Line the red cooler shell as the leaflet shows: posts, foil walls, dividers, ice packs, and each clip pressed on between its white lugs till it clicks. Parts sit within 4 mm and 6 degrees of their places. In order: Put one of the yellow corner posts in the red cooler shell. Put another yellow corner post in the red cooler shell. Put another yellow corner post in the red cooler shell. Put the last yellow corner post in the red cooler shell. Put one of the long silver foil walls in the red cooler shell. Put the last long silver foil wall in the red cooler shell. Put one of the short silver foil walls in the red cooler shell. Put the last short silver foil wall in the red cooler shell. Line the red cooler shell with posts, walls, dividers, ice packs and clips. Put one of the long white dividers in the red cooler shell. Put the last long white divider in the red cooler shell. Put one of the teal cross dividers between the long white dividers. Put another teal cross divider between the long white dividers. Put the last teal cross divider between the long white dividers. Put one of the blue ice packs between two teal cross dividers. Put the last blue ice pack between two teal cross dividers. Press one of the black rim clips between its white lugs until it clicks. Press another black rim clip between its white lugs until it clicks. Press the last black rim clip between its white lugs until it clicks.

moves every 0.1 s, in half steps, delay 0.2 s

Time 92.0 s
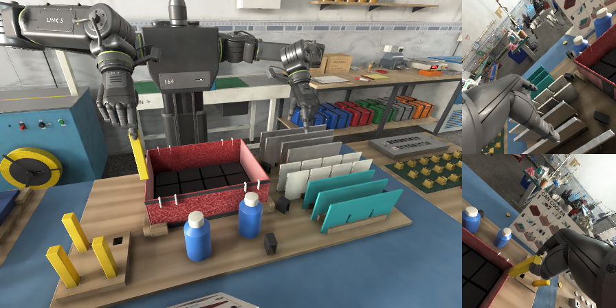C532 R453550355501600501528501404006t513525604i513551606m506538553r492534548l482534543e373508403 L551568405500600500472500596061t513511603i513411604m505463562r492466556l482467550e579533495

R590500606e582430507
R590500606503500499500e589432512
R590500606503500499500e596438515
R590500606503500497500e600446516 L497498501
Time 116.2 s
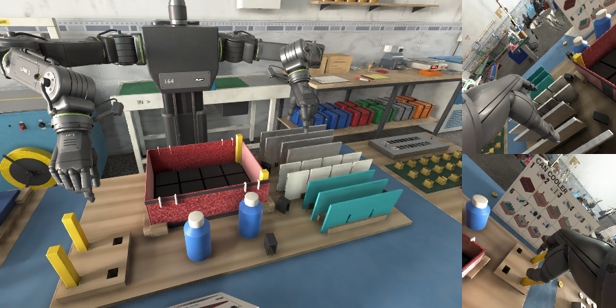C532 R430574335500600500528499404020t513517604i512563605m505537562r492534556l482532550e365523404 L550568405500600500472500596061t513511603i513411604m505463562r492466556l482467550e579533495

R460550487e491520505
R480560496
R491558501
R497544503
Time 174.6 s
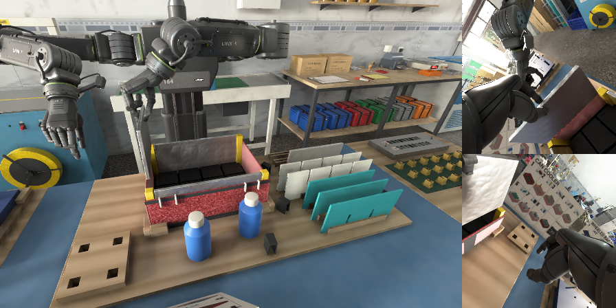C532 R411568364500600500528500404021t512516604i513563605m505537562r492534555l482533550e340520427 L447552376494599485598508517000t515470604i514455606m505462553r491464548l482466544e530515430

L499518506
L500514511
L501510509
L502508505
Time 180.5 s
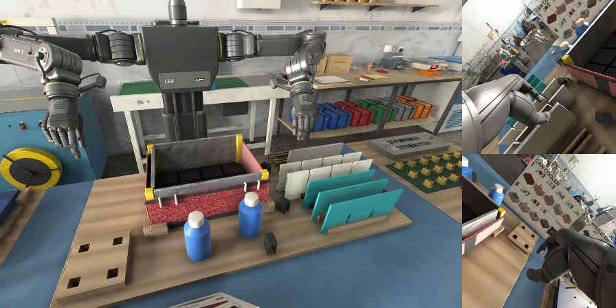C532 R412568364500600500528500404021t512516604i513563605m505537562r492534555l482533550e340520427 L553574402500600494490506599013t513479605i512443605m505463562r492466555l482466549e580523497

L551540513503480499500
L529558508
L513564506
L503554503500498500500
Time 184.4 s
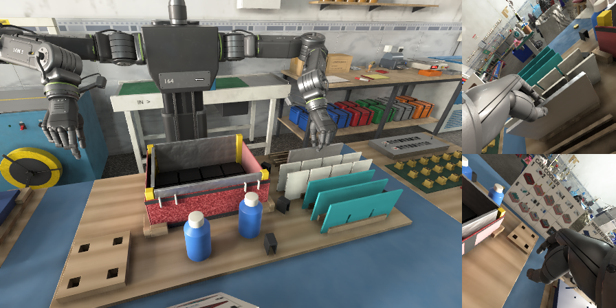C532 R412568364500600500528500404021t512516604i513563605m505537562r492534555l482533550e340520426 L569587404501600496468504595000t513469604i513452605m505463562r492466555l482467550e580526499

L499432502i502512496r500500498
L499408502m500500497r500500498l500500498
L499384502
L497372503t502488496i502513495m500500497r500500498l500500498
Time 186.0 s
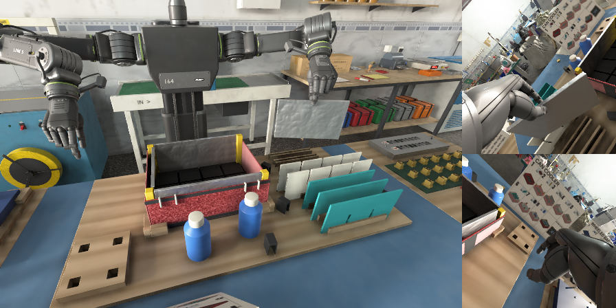C532 R412568364500600500528500404021t512516604i513563605m505537562r492534555l482533550e340520426 L556549402501600494504506600000t512467604i513452605m506462553r492466548l482466544e579518499

L441500495497548501500
L441498495497550501500
L441500495498550499500e494488467
L441498495498548499500
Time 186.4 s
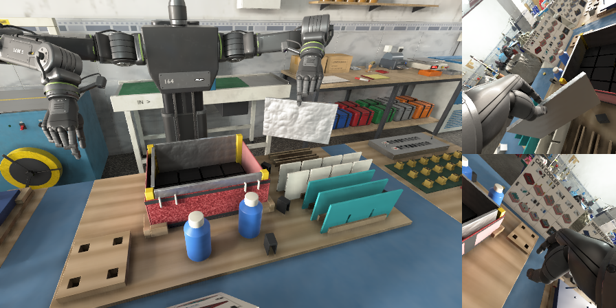C532 R412568364500600500528500404021t512516604i513563605m505537562r492534555l482533550e340520426 L546549401499600493531507595000t512467604i513452605m506462553r492466548l482466544e579517495

L441498495496548498500
L441500495497548501500
L441500495497548501500
L441500495497548501500
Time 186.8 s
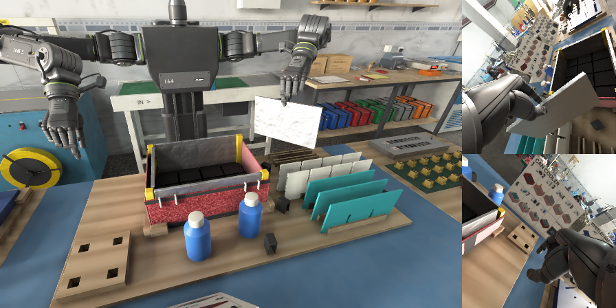C532 R412568364500600500528500404021t512516604i513563605m505537562r492534555l482533550e340520427 L537549399498600492556507582000t512467604i513452605m506462553r492466548l482466544e578516490

L441500495498548499500
L441498495498548499500
L441498495498548499500
L443498495497548501500
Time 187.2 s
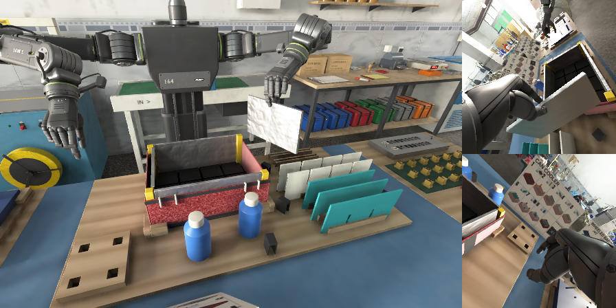C532 R412568364500600500528500404021t512516604i513563605m505537562r492534555l482533550e340520427 L527549398496600492576508564000t512467604i513452605m506462553r492466548l482466544e577516483

L451500497497542501500e481498453
L460504498497536501500
L472510499498524499500
L480514500498514499500
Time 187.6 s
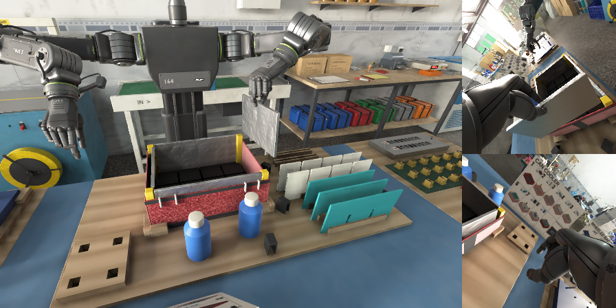C532 R412568364500600500528500404021t512516604i513563605m505537562r492534555l482533550e340520427 L518549397494600492591508541000t512467604i513452605m506462553r492466548l482466544e574516474

L491512501
hold
hold
hold
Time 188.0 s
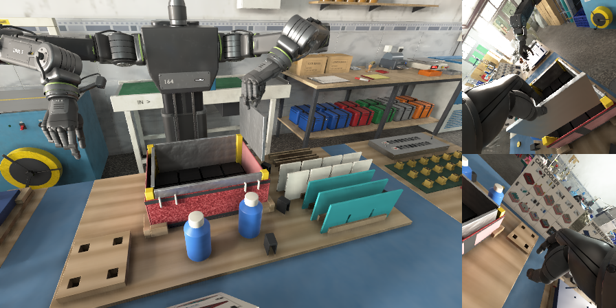C532 R412568364500600500528500404021t512516604i513563605m505537562r492534555l482533550e340520427 L514551396494599492595508531000t512467604i513452605m506462553r492466548l482466544e572516470

hold
Lr500499499l501501501
hold
hold
Ll501501501
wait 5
L502498505500498500500
L504500506498496499500
L505506504
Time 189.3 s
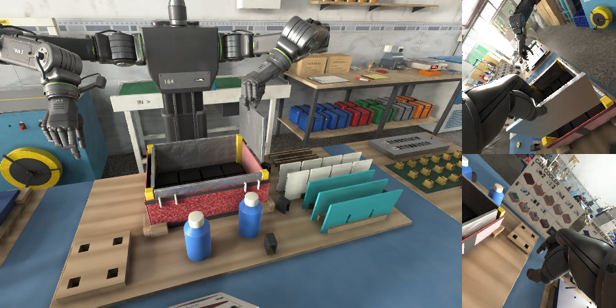C532 R412568364500600500528500404021t512516604i513563605m505537562r492534555l482533550e340520427 L514552396494599492595508531000t512467604i513452605m506462553r492465548l483468545e572516470

L503512503
L501520503
L498522504
L498518506
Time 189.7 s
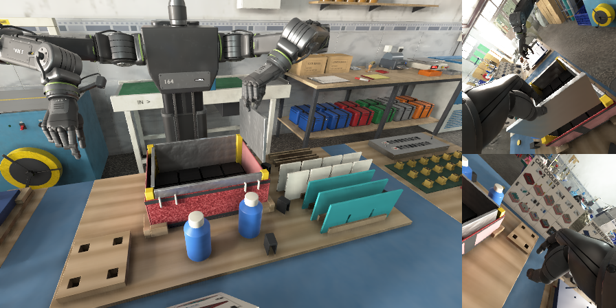C532 R412568364500600500528500404021t512516604i513563605m505537562r492534555l482533550e340520427 L515553396494599491594508533000t512467604i513452605m506462553r492465548l483468545e573517471

L499512508
L499508508
L500508504502500501500
L501512498506500502500
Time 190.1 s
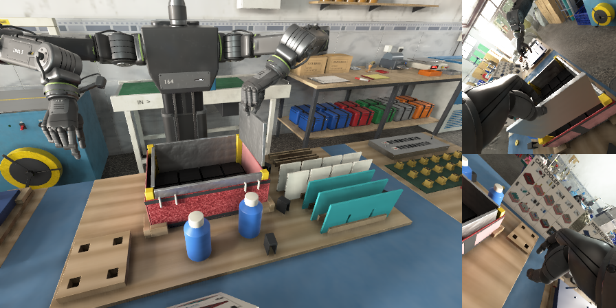C532 R412568364500600500528500404021t512516604i513563605m505537562r492534555l482533550e340520427 L515556397494599491594508533000t512467604i513452605m506462553r492465548l483468545e573518472

L503518493507500503500
L504530491510500502500
L503542493508500501500
L503560497e498518490
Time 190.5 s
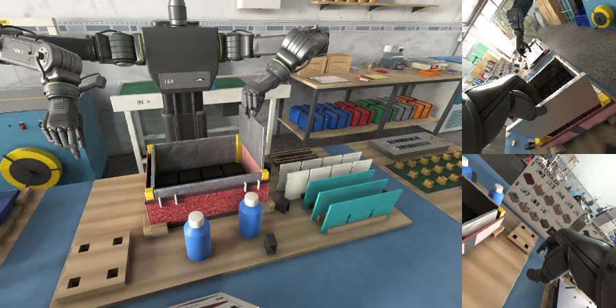C532 R412568364500600500528500404021t512516604i513563605m505537562r492534555l482533550e340520427 L515558396493600494594509533000t512467604i513452605m506462553r492465548l483468545e573519471

L504574500503500499500e500522496
L507582503
L507582503
L505570504
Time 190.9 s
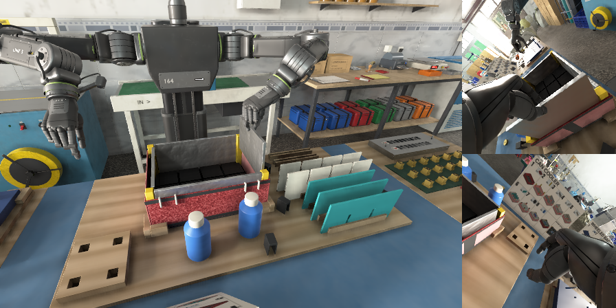C532 R412568364500600500528500404021t512516604i513563605m505537562r492534555l482533550e340520427 L515568395493600497594508533000t512467604i513452605m506462553r492465548l483468545e572522469

L503558503
L501544503
L503538503
L503530503499500502500
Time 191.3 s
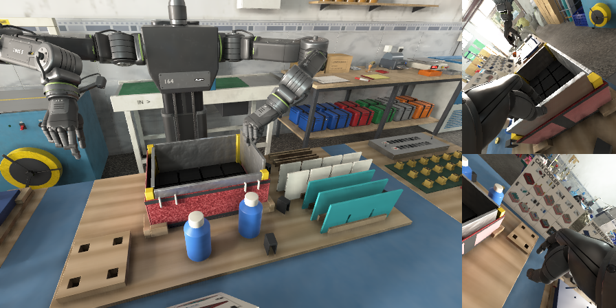C532 R412568364500600500528500404021t512516604i513563605m505537562r492534555l482533550e340520427 L516580396493600498594507533000t512467604i513452605m506462553r492465548l483468545e572527469

L503524503
L503518503498498504500
L501512503
L501506503
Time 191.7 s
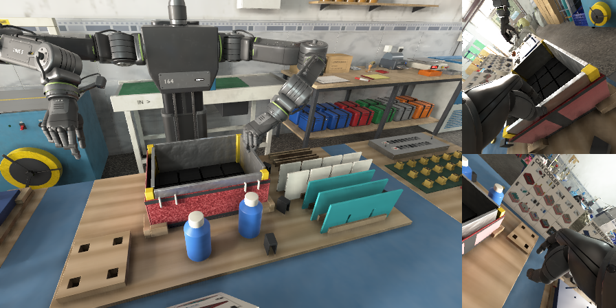C532 R412568364500600500528500404021t512516604i513563605m505537562r492534555l482533550e340520427 L517584396492600498594508533000t512467604i513452605m506462553r492465548l483468545e572530468

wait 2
Lt502490497i502510497l500500501
L501500503t501497499i501503499l500500501
L503500503t500501500i500499500l501500500
Lt500501500l500500499
L503500503t500502500i499498500
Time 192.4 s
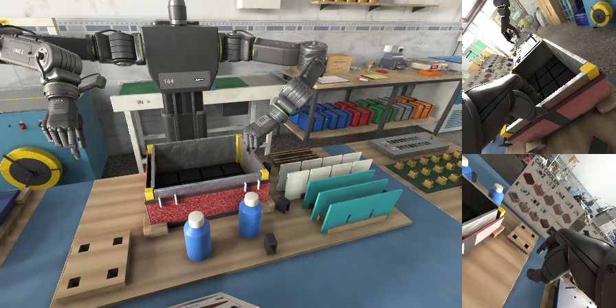C532 R412568364500600500528500404021t512516604i513563605m505537562r492534555l482533550e340520427 L517586396491600497594509534000t513468604i514451605m506462553r492465548l483468546e573531469

L504498502t500502500i499498500
L504488502t500507500i499495500m500500501r500500501l500500501
Re501502498 L503476503t500508500i500492499m500500502r500501503e500484500
L503456503i500494500m500501506l500499503
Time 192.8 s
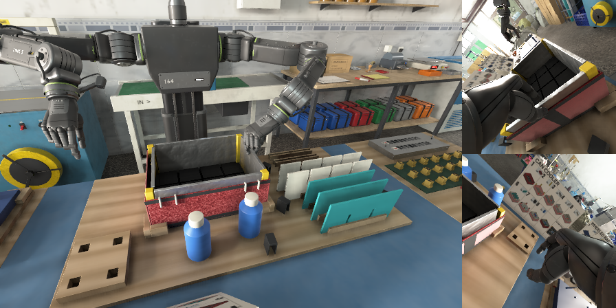C532 R412568364500600500528500404021t512516604i513563605m505537562r492534555l482533550e340520427 L517586396491600497594509534002t512470604i513448606m506462553r492465547l482468545e573531469

L507442503i500498500m500501507r500501506l500500503
L513446501500492500500m500501506
L522458501500482500500m500500504
L532474501500468500500i500501500l500500501
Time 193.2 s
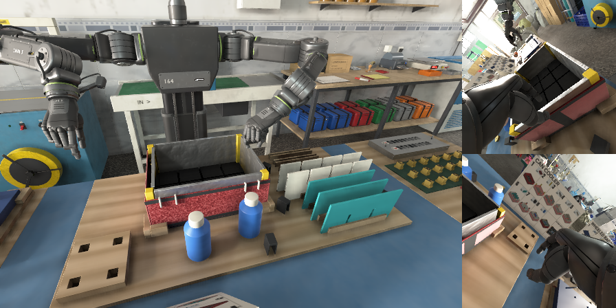C532 R412568364500600500528500404021t512516604i513563605m505537562r492534555l482533550e340520427 L518579396491600497594509534012t512477604i513442605m506463559r492466552l482468548e573528470

L540482502500458500500r499500501
L548490501500452500500
L552494500500450500500r500500501l500499501
L555498499500450500500r500500501e511486540
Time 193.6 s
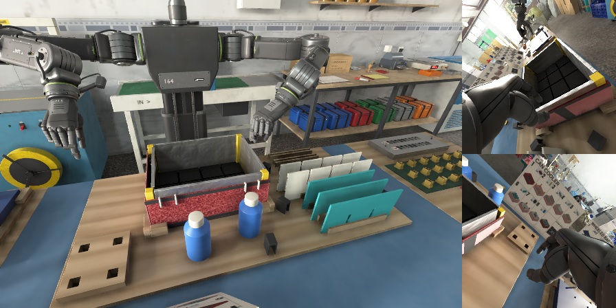C532 R412568364500600500528500404021t512516604i513563605m505537562r492534555l482533550e340520427 L523575396492600495586509550012t512478604i513443605m506463562r492466554l482468549e575526475

Re503494497 L555498499500450500500
L555498499502450501500
L555498499502450501500
L554500501500450500500
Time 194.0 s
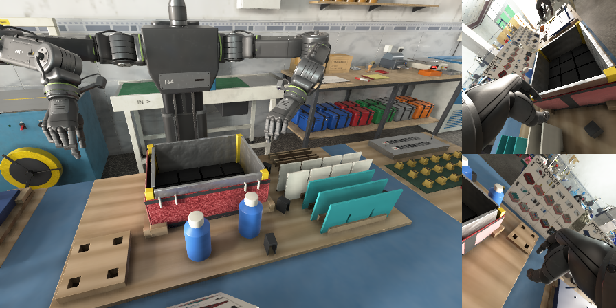C532 R412568364500600500528500404021t512516604i513563605m505537562r492534555l482533550e340520427 L532575395494600494568509572012t512478604i513443605m506463562r492466555l482467550e577524482

L555498499500450500500
L555498499501450498500
L555498499501450498500
L554498501501450498500
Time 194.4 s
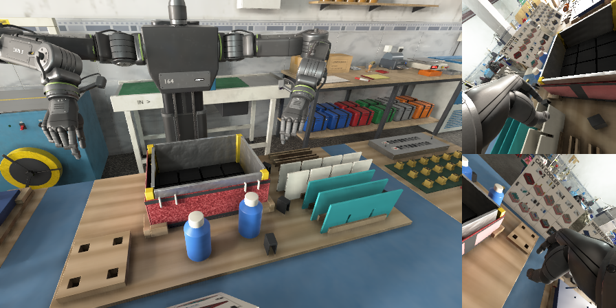C532 R412568364500600500528500404021t512516604i513563605m505537562r492534555l482533550e340519427 L542575395495600493545509589012t512478604i513443605m506463562r492466556l482467550e578522487

L555498499500450500500
L555498499500448500500
L555498499500448500500
L555498499501448498500
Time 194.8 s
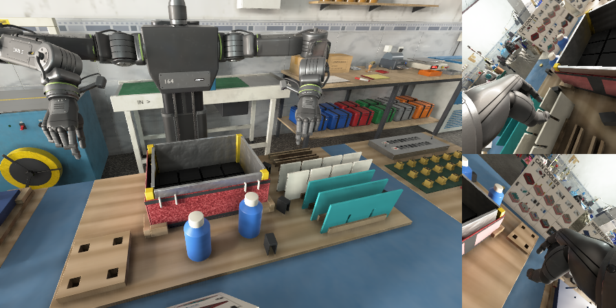C532 R412568364500600500528500404021t512516604i513563605m505537562r492534555l482533550e340519427 L549575395497600493522508597012t512478604i513443605m506463562r492466556l482467550e579522491

L555498499501450498500
L553500499501450498500
L550500500500450500500
L544504499500454500500
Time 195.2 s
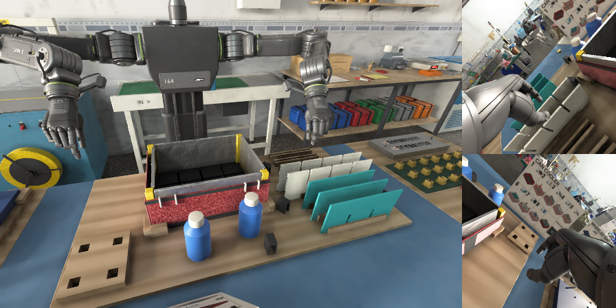C532 R412568364500600500528500404021t512516604i513563605m505537562r492534555l482533550e340519427 L560575395499600493489507599012t512478604i513443605m506463562r492466556l482467550e579522493

L535510500501460498500
L526530500501472498500
L519550502
L513568501
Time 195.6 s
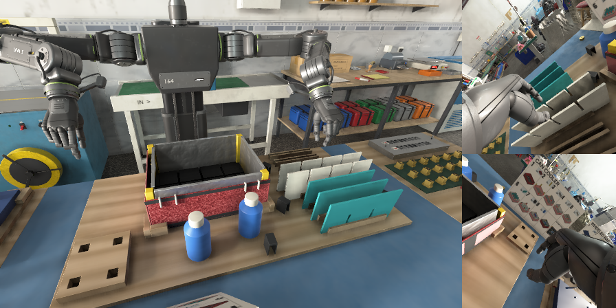C532 R412568364500600500528500404021t512516604i513563605m505537562r492534555l482533550e340519427 L566575394501600493467507594012t512478604i513443605m506463562r492466556l482467550e579523492

L506578502e497514486
L503572503
L499556502
L499534502
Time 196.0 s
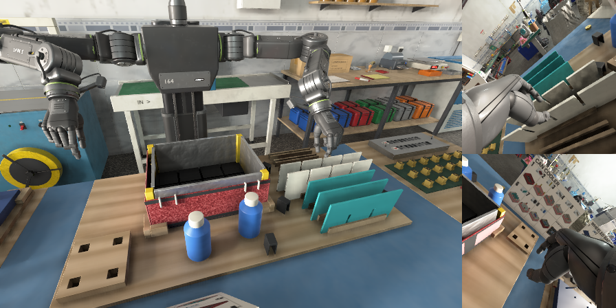C532 R412568364500600500528500404021t512516604i513563605m505537562r492534555l482533550e340519427 L569585394502600494461507592012t512478604i513443605m506463562r492466556l482467550e579525490

hold
hold
hold
hold
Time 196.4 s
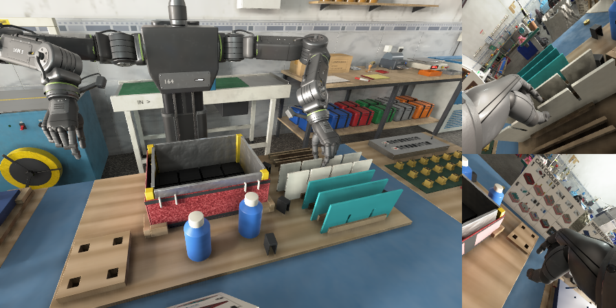C532 R412568364500600500528500404021t512516604i513563605m505537562r492534555l482533550e340520427 L569592394502600493461507592012t512478604i513443605m506463562r492466556l482467550e579527488

R505500504500494500500t500502501i500497500
R511500505500486500500t500504501i500495500
R519502506500476500500t500504500i500495500
R527504509500466500500t500504499i500496499
R532504512500458500500t501509498i501491498m500500498r500500498l500500499
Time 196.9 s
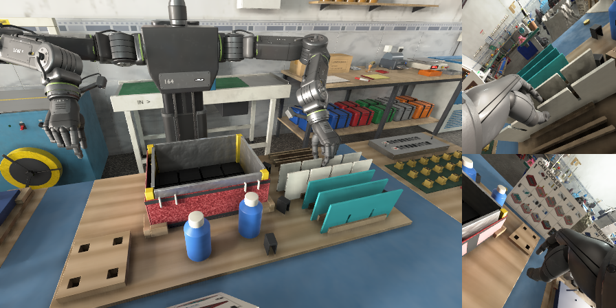C532 R413568365500600500532500405017t512518605i513560605m505537562r492534555l482533550e340520426 L569593394502600493461507592012t512478604i513443605m506463562r492466556l482467550e579527488

R536506513500454500500t500502500i500498500m500500501r499500500l500500501
R538506512500452500500t500505499i500495499m500500499r500500499l500500499
R540506513499450497500t500496501i499504501m500500501r500500501l500500501
R540506513499450497500
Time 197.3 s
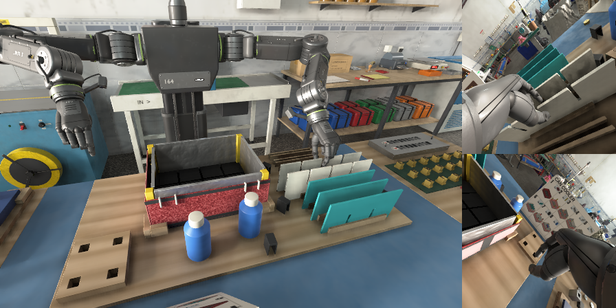C532 R418569366499600500553501415008t513524604i513554605m505536562r492534555l482533550e341520425 L569593394502600493461507592012t512478604i513443605m506463562r492466556l482467550e579527488

R540506513501450498500t500496501e518492479
R540506513500450500500
R540504513500450500500
R539506515500450500500 L499500502
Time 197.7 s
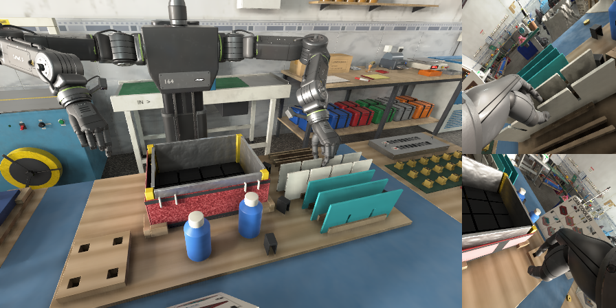C532 R424570368500600500572500431013t513521604i513557605m505536562r492534555l482533550e343519423 L569593394502600493461507592012t512478604i513443605m506463562r492466556l482467550e579527488

R540506513501450498500
R540506513499450497500
R540506513499450497500
R539506515500450500500
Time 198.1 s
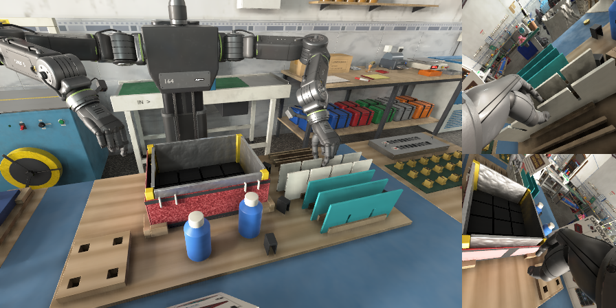C532 R431571370499600500590501457013t513521605i513557605m505536562r492534556l482533550e347519419 L569593394502600493461507592012t512478604i513443605m506463562r492466556l482467550e579527488

R539504515500450500500
R540506513500450500500e541500465
R540506513501450498500
R540508513501450498500
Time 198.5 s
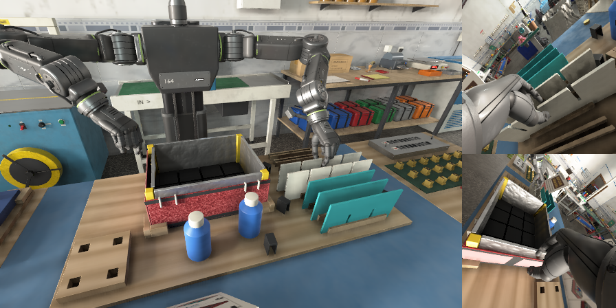C532 R438572372499600500599501484013t513521605i513557605m505536562r492534556l482533550e352520414 L569593394502600493461507592012t512478604i513443605m506463562r492466556l482467550e579527488

R538508514500452500500
R532510512498454499500
R524514510498460499500
R520532509501472498500
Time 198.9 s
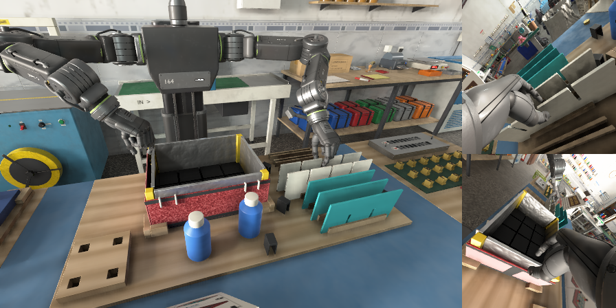C532 R444574373500600500600500509013t513521605i513557605m505536562r492534556l482533550e359521408 L569593394502600493461507592012t512478604i513443605m506463562r492466556l482467550e579527488

R517548507500484500500
R511560505
R503560503
R497544503e504518495
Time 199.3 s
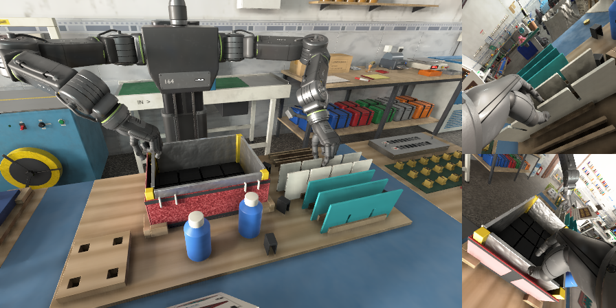C532 R448579375500600500596500528013t513521605i513557605m505536562r492534556l482533550e364524405 L569593394502600493461507592012t512478604i513443605m506463562r492466556l482467550e579527488

R491526501e498510499
R487512499e497504501
R486504498e495502502
R485500500e495500502
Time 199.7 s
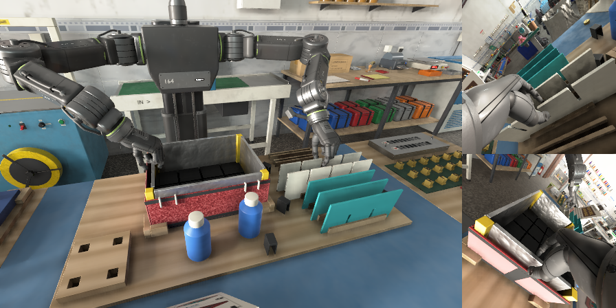C532 R448586375500600500596500528013t513521605i513557605m505536562r492534556l482533550e365527404 L569593394502600493461507592012t512478604i513443605m506463562r492466556l482467550e579527488

R486498498e495500502
R486498498e495500502
R486498498e495502502
R487496499e495500502
